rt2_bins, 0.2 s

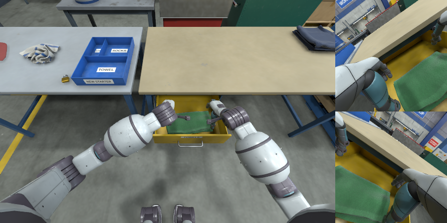R 590 -259 730, 8 0 -100, 100 1 8, 119, tips 21 -12 152, 30 126 154, 6 128 155. L 581 -10 741, 0 0 -100, -100 -1 0, 75, tips 22 -10 153, 30 -106 155, 6 -106 154. Base. Head 0 58. Camera 180 0 1438, 53 0 -85, 0 -100 0

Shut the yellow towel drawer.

0 123 133 146 128 119 128 17 128 130 128 128 126 128 128 126 128 129 135 150 129 122 128 55 128 133 128 128 122 128 128 122 128 128 128 128 128 128
